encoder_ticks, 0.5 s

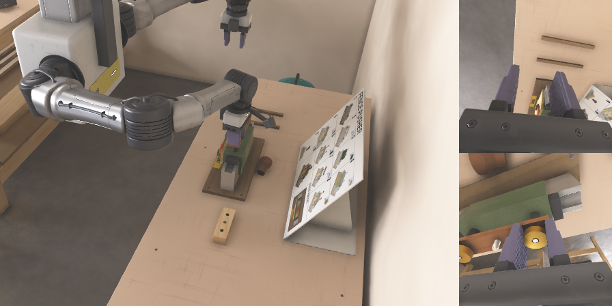R joints 104 26 -104 98 -79 81 -102, 524 -81 154, 0 0 -100, -14 -99 0, 27. L joints 96 65 -75 120 102 -106 -34, 420 320 248, 0 0 -100, 100 -1 0, 42. Torso joints 318. Base. Camera 716 -1164 989, -15 76 -63, 97 24 6
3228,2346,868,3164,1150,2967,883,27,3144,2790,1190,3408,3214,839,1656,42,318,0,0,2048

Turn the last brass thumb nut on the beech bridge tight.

3254,2338,831,3163,1171,2941,1520,0,3143,2791,1190,3409,3213,840,1656,42,319,0,0,2048
